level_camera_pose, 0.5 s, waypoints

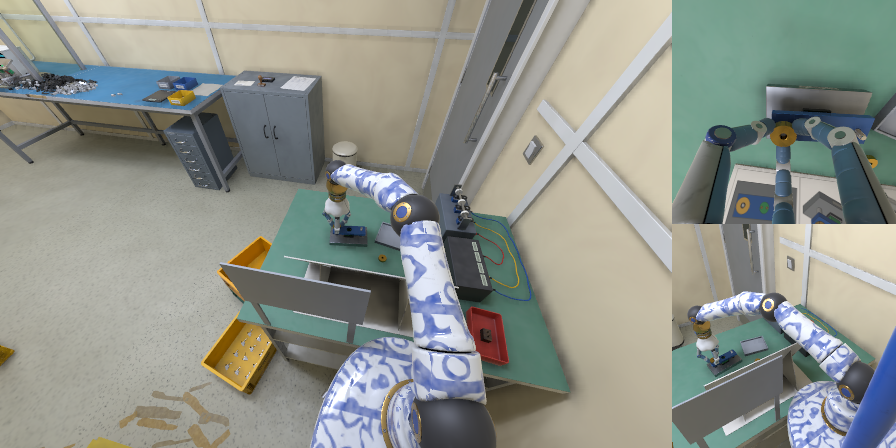R 4 695 603, 0 100 0, 86 0 -50, 24, tips 0 -20 146, 16 10 146, -18 10 146. Base. Head 11 49. Camera 766, 0 75 66, 100 0 0
R501674401500600500586500450024t500500500i500500500m500500500 B500500500 E500500

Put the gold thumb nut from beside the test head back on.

R501674401500600500594500534035t500494500i507504500m495503500
